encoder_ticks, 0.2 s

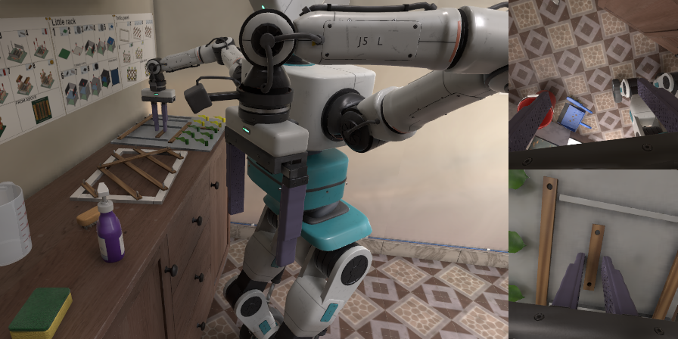R joints 55 108 -78 69 -72 74 -95, 196 -745 35, 0 1 -100, 81 -59 0, 25. L joints -11 124 26 112 125 -88 33, 364 347 238, 0 0 -100, 0 -100 0, 128. Torso joints 337. Base. Camera 592 710 529, -47 -78 -42, -87 50 4
2669,3278,1164,2828,1234,2894,965,25,1923,3456,2343,3322,3472,1045,2418,128,337,0,0,2048

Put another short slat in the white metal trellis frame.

2667,3271,1145,2826,1241,2873,963,25,1923,3456,2343,3322,3471,1045,2418,128,337,0,0,2048
